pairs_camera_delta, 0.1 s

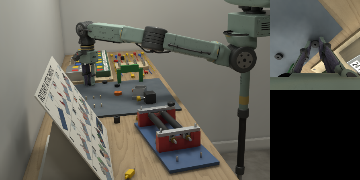R -211 -42 1762, 5 96 28, -73 -16 66, 23. Base. Camera 483, -5 -96 -29

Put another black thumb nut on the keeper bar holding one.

position x=+0 y=-11 z=-5 grip=-6
